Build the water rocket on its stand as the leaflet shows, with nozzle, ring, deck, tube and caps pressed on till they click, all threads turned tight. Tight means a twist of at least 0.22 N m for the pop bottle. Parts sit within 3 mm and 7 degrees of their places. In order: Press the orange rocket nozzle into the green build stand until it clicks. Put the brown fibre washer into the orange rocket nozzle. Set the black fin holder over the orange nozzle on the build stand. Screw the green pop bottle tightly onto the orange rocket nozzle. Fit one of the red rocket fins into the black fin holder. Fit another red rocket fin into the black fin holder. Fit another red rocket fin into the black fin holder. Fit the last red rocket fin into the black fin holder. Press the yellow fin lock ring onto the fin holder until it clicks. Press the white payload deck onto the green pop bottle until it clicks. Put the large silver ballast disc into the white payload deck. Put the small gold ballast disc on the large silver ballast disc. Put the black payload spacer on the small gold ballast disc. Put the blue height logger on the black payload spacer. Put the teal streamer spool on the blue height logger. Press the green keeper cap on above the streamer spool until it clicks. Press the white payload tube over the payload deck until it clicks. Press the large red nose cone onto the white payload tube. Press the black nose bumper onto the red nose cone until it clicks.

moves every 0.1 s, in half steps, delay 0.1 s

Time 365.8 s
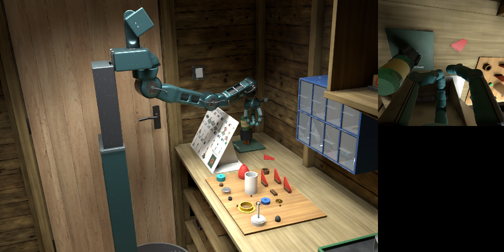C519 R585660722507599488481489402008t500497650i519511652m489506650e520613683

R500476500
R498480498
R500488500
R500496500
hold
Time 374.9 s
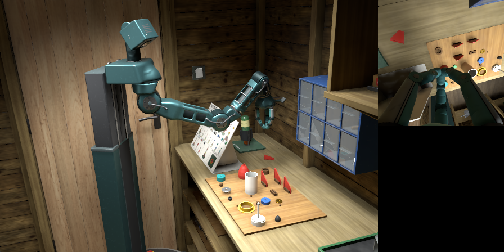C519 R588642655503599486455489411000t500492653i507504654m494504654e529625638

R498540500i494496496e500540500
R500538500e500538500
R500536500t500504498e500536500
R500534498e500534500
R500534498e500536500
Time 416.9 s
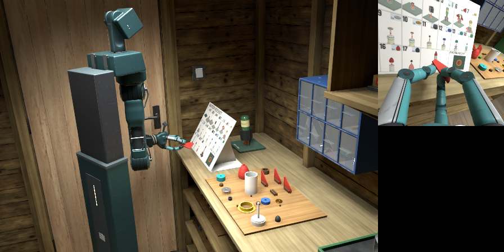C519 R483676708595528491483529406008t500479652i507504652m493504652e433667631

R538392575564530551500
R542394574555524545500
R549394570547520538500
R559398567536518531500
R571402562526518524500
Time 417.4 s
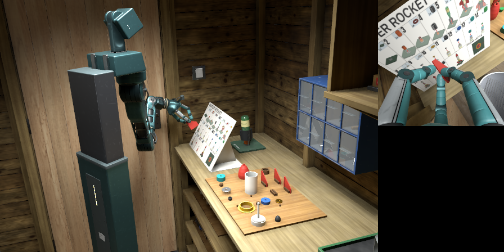C519 R493649729569573497440554441008t500479652i507504652m493504652e438656668

R584408555518516520500
R597416546511514515500
R608428535507512513500
R617442523503510512500
R625458514501506510500
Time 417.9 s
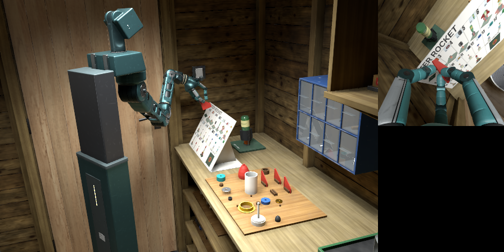C519 R517625743553584500422549460008t500479652i507504652m493504652e457632692

R628478504501502508500
R615504497502500506500
R593530491500500506500
R565562491500500504500
R541584495502500502500
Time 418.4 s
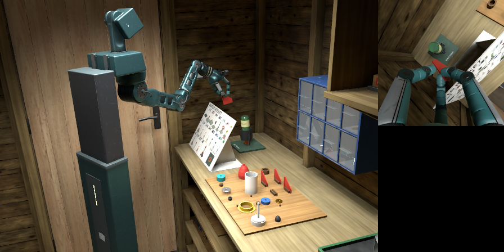C519 R549622743545589497417541463008t500479652i507504652m493504652e477615693

R518580497
R504556498
R500530498
hold
hold
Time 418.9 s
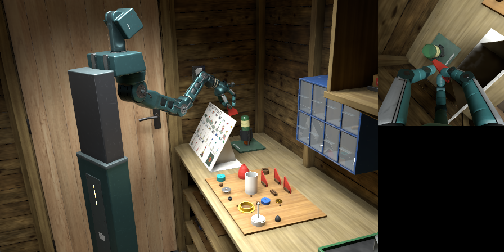C519 R554638742544590498416540464008t500479653i507504652m493504652e478621688

hold
B501500499
B510500489
B525499472
B539498455
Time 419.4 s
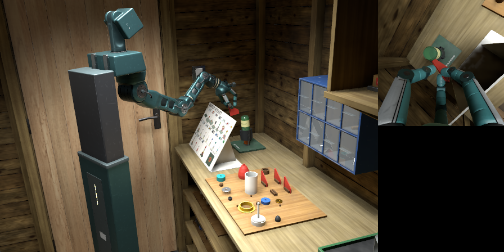C519 R558637741545589497416541466008t500479652i507504652m493504652e480621689

R514512505 B545498449
B542498454
B529499467
B512500486
R482486495
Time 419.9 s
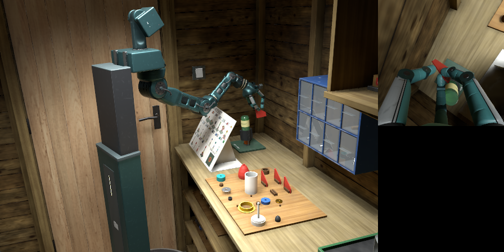C519 R595640732542590490411540479008t500479653i507504652m493504652e507621691

R480486494
hold
hold
hold
R504502500
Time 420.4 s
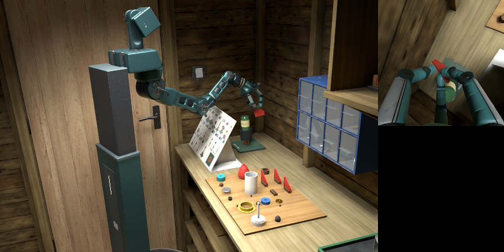C519 R591639732543590490411541479008t500479653i507504652m493504652e507621691

hold
hold
hold
hold
R502512500e500510500
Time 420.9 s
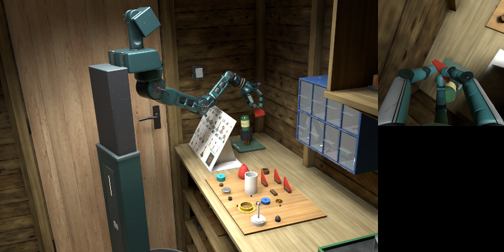C519 R591638731543590490411541479008t500479653i507504652m493504652e507621692

R500524500e500524500
R498530500e500532500
R500526500e500528500
R500514500
hold
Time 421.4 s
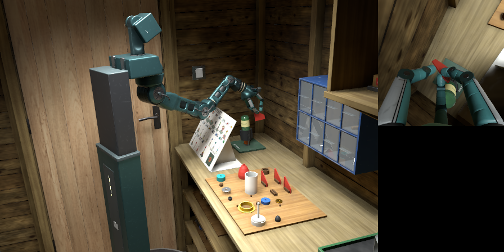C519 R592645731543590490411541479008t500479653i507504652m493504652e507627691

hold
hold
R500500500
R502498500
R502482500
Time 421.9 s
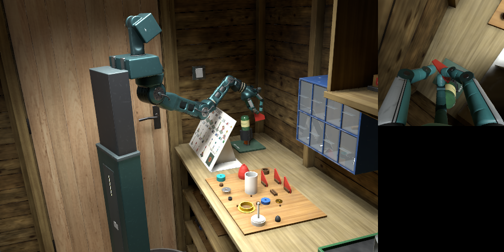C519 R591645731543590490411541479008t500479653i507504652m493504652e507627691

R502462500
R502440502
R500428504
R501442510502498502500
R503470514504496504500
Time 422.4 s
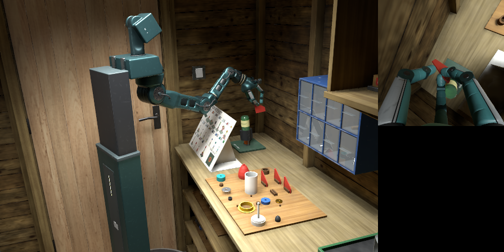C519 R592631732543590491411541479008t500479653i507504652m493504652e510620694

R506510521504496504500
R508546531506494506500
R505576541509492509500
R502594546513492511500
R496598544515494513500
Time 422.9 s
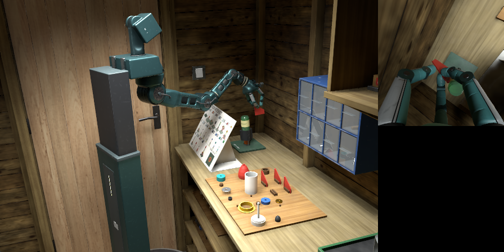C519 R593641741537593498410536476008t500479653i507504652m493504652e511617695

R493588536515494513500
R492566525511496511500
R493546517507498507500
R495522510506498502500
hold
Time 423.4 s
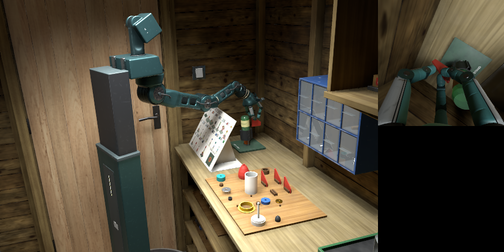C519 R591660749528596509407529476008t500479653i507504652m493504652e511617694

hold
hold
R488500503496502494500
R480500504495504488500
R484500505497502490500
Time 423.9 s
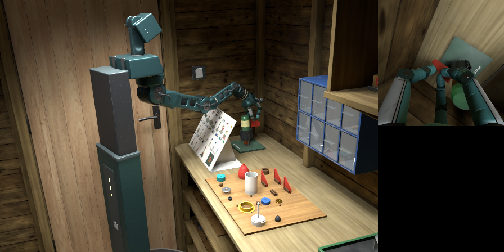C519 R590661749531595508408532476008t500479653i507504652m493504652e510620694

hold
hold
hold
hold
R500504500
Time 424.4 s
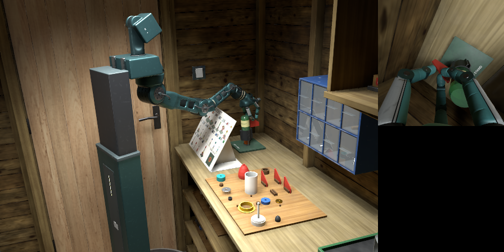C519 R588660749534594507409535477008t500479653i507504652m493504652e507623695

R500508500500502500500
R502514498
R502514500
R502510498
hold
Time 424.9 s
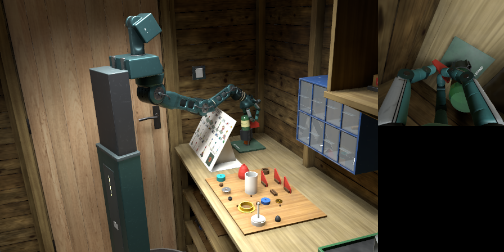C519 R589662749534594507409535478008t500479653i507504651m493504651e507623695

hold
hold
R500516500
R502532498
R502540498
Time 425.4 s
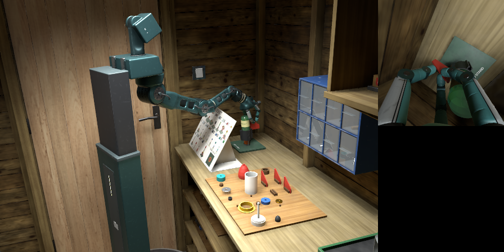C519 R589666749534594507409535477008t500479653i507504652m493504651e507623694

R502536500
R502528500
R502518500
R500508498
hold
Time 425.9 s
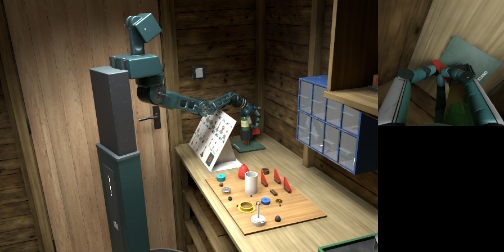C519 R590674749534594507409535478008t500479653i507504652m493504651e507624694

R500500500
hold
hold
Ri491495495m509495495
R500502500i497498498m503498498
Ri501500500m499500500
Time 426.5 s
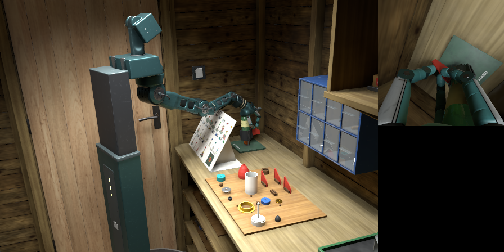C519 R590674749534594507409535477008t500479653i507504652m493504652e507624694

Rt500498500
Ri501500500m499500500
Rt500501500
Ri500500499m500500499
Rt500504500
hold
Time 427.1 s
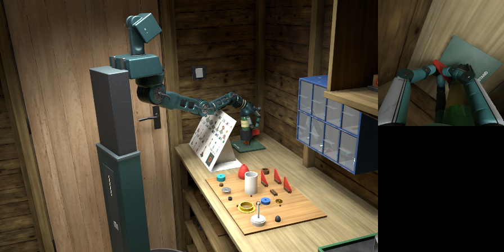C519 R590674749534594507409535477012t500479653i509505652m491505652e507624694

Rt500499500i502501500m498501500
Ri503502500m497502500
hold
Ri507504501m493504501
hold
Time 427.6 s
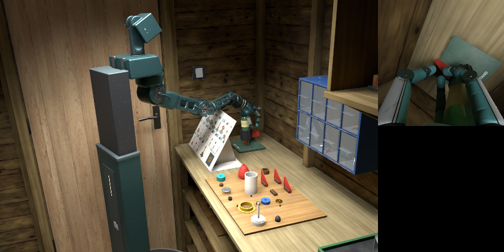C519 R590674749534594507409535477015t500479653i512507651m488507651e507624694

Ri505503501m495503501
hold
hold
hold
hold
R500476500t500498500i502501500m498501500
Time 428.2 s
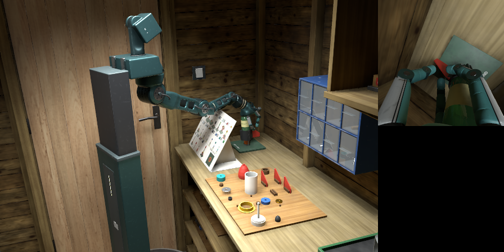C519 R590674749534594507409535477025t500479653i518510653m482510653e507624694

R502448500
R504420496504506502500m498501500
R505404490509512507500
R504414480521522514500
R503438468532532523500
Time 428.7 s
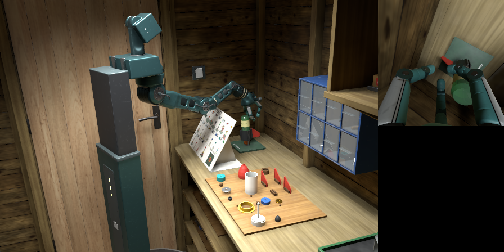C519 R590655748531594510407533485029t500477653i520511653m480511653e509621694

R502474454546546532500
R504500446555558539500
R507520440559564541500
R511528441559570539500
R515528441557572537500
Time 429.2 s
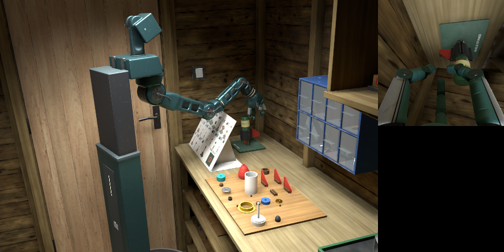C519 R591653735515588545409495542029t500477653i520511653m480512653e515625684

R517520441555574535500
R517514439553576534500
R517508437554578532500
R517504437554578532500
R515500439552578532500
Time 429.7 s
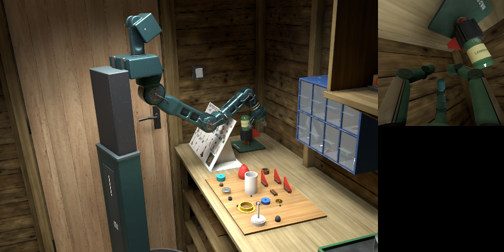C519 R596656719534563569465440572029t500477653i520511653m480512653e516637669

R510496445550580532500
R506492452550580530500
R497484468550580530500
R489476485552578530500
R481468507554576528500
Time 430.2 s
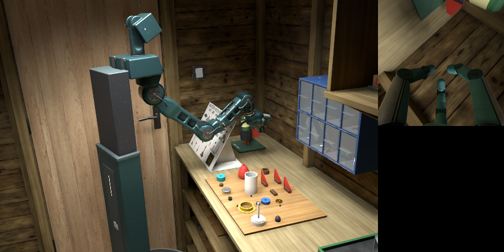C519 R598653706568547556532412534029t500477653i520511653m480512653e512645660

R474464518554576528500
R471464516554576530500
R471466508554576530500
R476468500552574526500
R485470493549568520500
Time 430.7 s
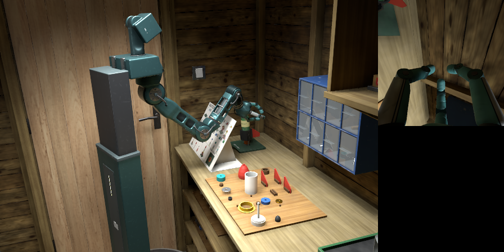C519 R591643708585547522552427456029t500477653i520511653m480512653e508648665

R491476493539552515500
R494484496527534510500
R498492498514518505500
R500498498504506500500
hold
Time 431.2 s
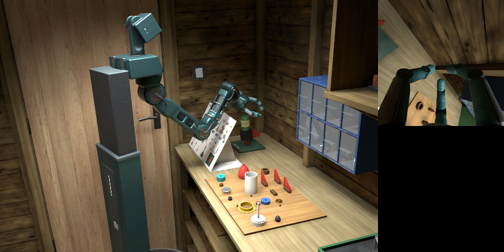C519 R589639707585553505537448423029t500477653i520511653m480512653e507647668

hold
B500500499
B498500490
B494500473
B489500455
R498498494 B486501444
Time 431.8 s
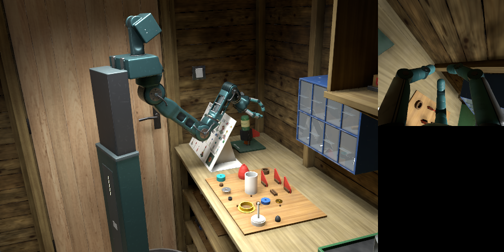C519 R591639701585553501534447422029t500477653i520511653m480512653e507647665

R499496492 B486501440
B487501445
B490500457
R502502506 B494500474
B498500488
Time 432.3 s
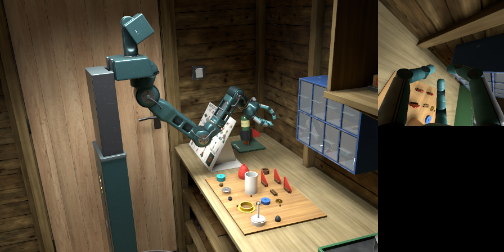C519 R596639662584553484517448417029t500477653i520511653m480512653e507647646

R502502506 B502500488
B505500475
R502502498 B507500458
B509500444
R500500494 B511499436
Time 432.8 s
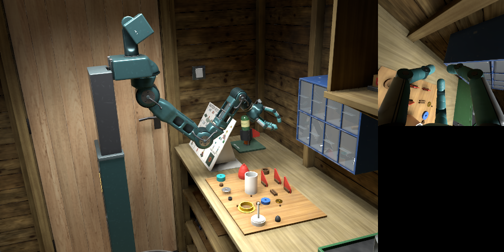C519 R600639649582552477510447416029t500477653i520511653m480512653e510647640

B512499431
B511499430
R500500500 B511499433
B510499441
B508500451
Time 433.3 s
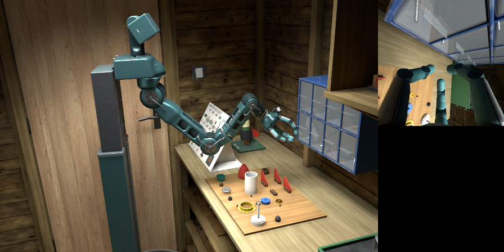C519 R607639606573553457488447416029t500477653i520511653m480512653e517647620

R500500502 B506500465
B504500480
R500498504
R500498506
hold
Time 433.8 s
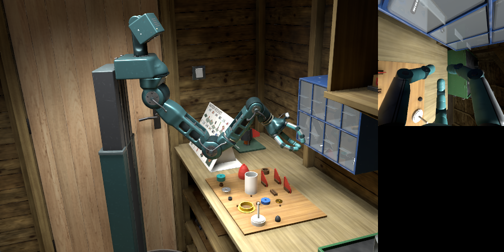C519 R607639586568553449479448418029t500477653i520511653m480512653e519647611

hold
hold
hold
R502516496514512503500
R505536492529524508500
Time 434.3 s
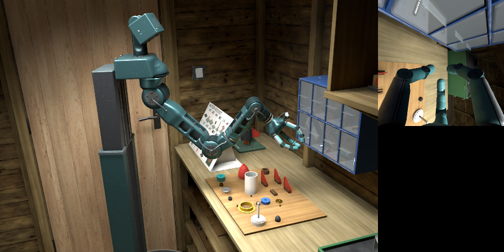C519 R607639587568553449479447418029t500477653i520511653m480512653e519647611

R507558493545538516500
R504574494561552521500
R498580504568560524500
R493578515570564526500
R490572527570566528500
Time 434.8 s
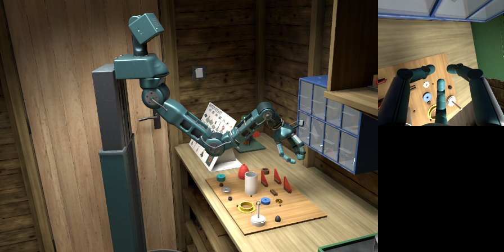C519 R607656587538583459450482416029t500477653i520511653m480512653e523642608

R489562535570566530500
R491548541568564530500
R492540544562560529500
R495540536548548524500
R498546526533534517500
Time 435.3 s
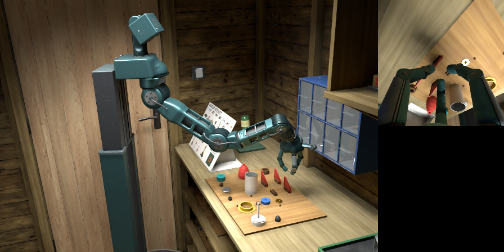C519 R603673598500600510410504457029t500477653i520511653m480512653e527636603

R499550516519520510500
R499546508508508503500
R500528502502502500500
hold
hold
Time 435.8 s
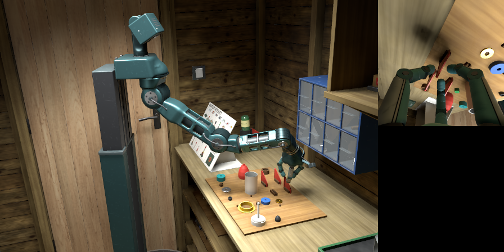C519 R603684603494596527403502475029t500477653i520511653m480512653e527636602

hold
R496514496t500503500i497498500m503498500
R496526494500498500500t500505500i495497500m505497500
R496534496t500505500
R500536498t500505500i495497500m505497500
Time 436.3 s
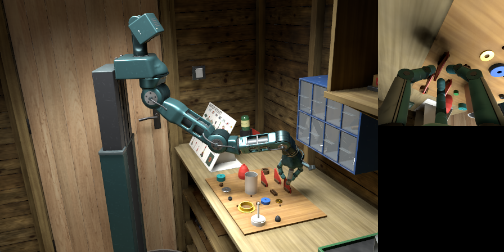C519 R602687602494596527403502474024t500480653i518510653m482510653e526636602

R500532500t500505500i495497500m505497500
R500522500t500505500i495497500m505497500
R500512500t500505500i495497500m505497500
Rt500505500i495497500m505497500
Rt500505500i495497500m505497500
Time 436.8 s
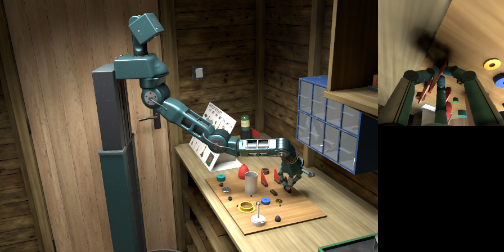C519 R602694601494596527404502474008t500487653i511506653m489506653e526636601

Rt500501499i496497499m502499499
Rt500509495i488493492m511494493
Rt500517490i479488484m520488485
R500498502t500523486i475485479m525486480
R500486500i476486481m523487482
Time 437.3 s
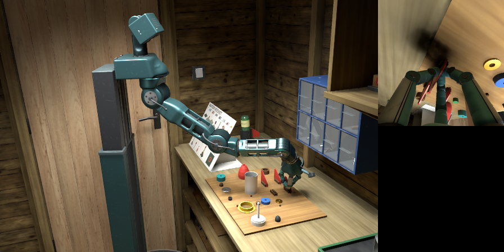C519 R602694601494596527404502474000t500489653i506504652m494504652e526637601

R500478500m524486481
R500484500i477486482
R500494500i477486482
Ri476486480
hold
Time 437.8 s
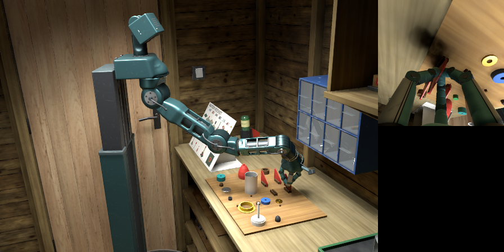C519 R602691601494596527404502474000t500490652i506503652m494503651e526637602

hold
R500490500e500490500
R500474500e500472500
R500458500e500460500
R500450502e500458500
R500450502e500460500
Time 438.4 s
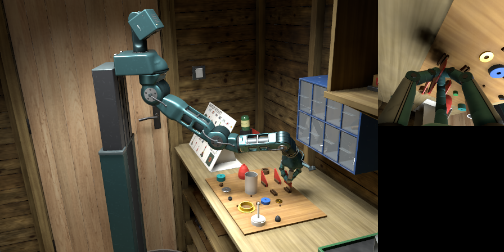C519 R602685601494596527404502474000t500490652i506503652m494503651e526632601

R500458500e500460500
R500472500e500460500
hold
hold
hold
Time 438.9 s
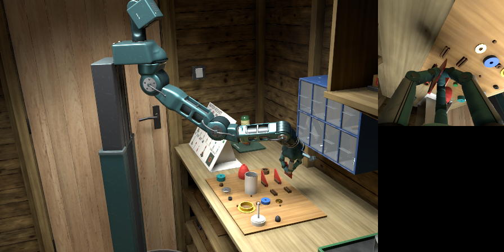C519 R602676602494596527404502474000t500490652i506503652m494503651e526622602

hold
hold
R498484504496492498500
R493472511491480493500
R488478527481462484500
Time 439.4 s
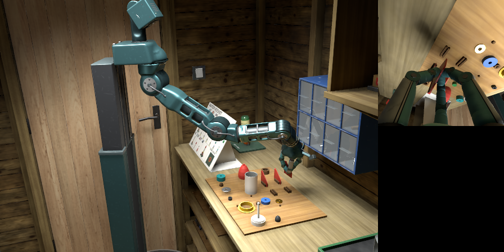C519 R602674602495597525405503469000t500490652i506503652m494503651e526622602

R481490539474446478500
R476500550468432473500
R473504558464422469500
R473504560463418465500
R475500558463418461500
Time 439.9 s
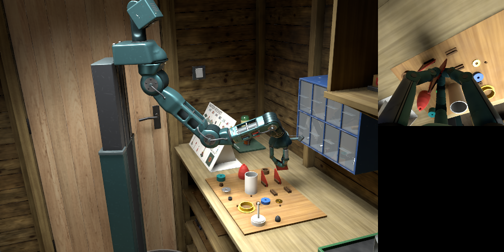C519 R597673614513599498441506419000t500490652i506503652m494503651e518634611

R479492559463420461500
R483488559463420461500
R485486561463420459500
R487482561463420459500
R489480563463420459500
